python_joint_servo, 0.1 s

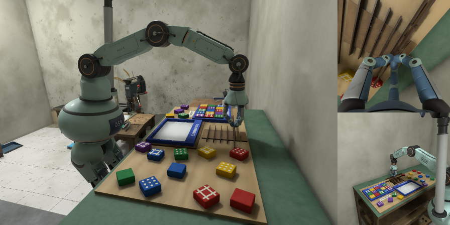R joints 3 58 52 0 62 -3, 655 -39 68, 0 0 -100, 100 -1 0, 0, tips 0 -9 146, 5 4 145, -5 4 145. Torso joints 284. Base. Camera 597 -852 366, -27 92 -29, 96 26 -5
arm.servo_j([0.057, 1.019, 0.915, 0.006, 1.080, -0.054])
arm.gripper.move(0.000)
arm.move_thumb(0.000, -0.009, 0.146)
arm.move_index(0.005, 0.004, 0.145)
arm.move_middle(-0.005, 0.004, 0.145)
torso.move(0.284)
base.move(0.000, 0.000, 0.000)

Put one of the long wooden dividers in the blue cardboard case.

arm.servo_j([0.060, 0.854, 1.255, 0.008, 0.910, -0.059])
arm.gripper.move(0.029)
arm.move_thumb(0.000, 0.015, 0.129)
arm.move_index(-0.023, -0.013, 0.120)
arm.move_middle(0.022, -0.012, 0.120)
